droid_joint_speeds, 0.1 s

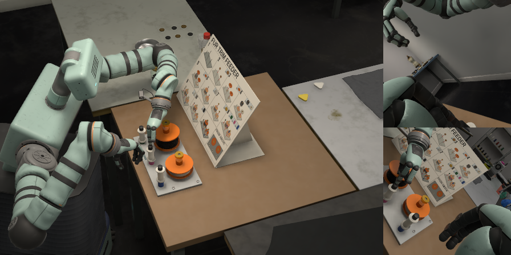R joints 91 99 -15 123 149 -99 47, 451 -222 231, 2 3 -100, 70 71 3, 32, tips 13 17 105, 18 61 105, 3 61 105. L joints 94 62 -46 123 123 -60 8, 462 -4 102, -6 -33 -94, -3 94 -33, 0, tips 18 -37 68, 15 -40 105, 5 -37 62. Torso joints 44. Base. Camera 821 -1313 1428, -12 72 -68, 99 17 0

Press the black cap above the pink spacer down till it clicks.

[0.01, -0.01, -0.01, -0.01, -0.01, -0.01, 0.00, 0.60, 0.000, 0.000, 0.000, 0.000, 0.000, 0.000, 0.000, 0.000, 0.000, -0.08, -0.01, -0.02, 0.01, -0.06, 0.03, -0.05, 1.00, 0.000, 0.000, 0.000, -0.010, -0.003, -0.002, 0.000, 0.000, 0.000, -0.001, 0.000, 0.000, 0.00]
